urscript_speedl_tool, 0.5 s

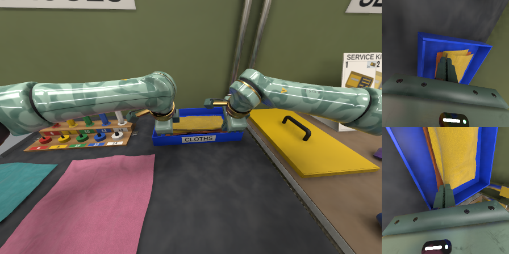R 131 286 399, -4 87 48, -8 -49 87, 2. L -85 284 383, -4 87 49, -8 -49 87, 2. Base. Head -6 36. Camera 317, 0 58 81, 100 0 0

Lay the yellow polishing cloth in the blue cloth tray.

speedl(in_tool([0.000, 0.000, 0.001, 0.07, 0.02, -0.03]), a=5) # right
rq_move(255) # right
speedl(in_tool([0.000, -0.009, -0.005, 0.15, 0.03, -0.03]), a=5) # left
rq_move(255) # left
set_base([0.000, 0.000, 0.000])
set_head([0.00, 0.00])
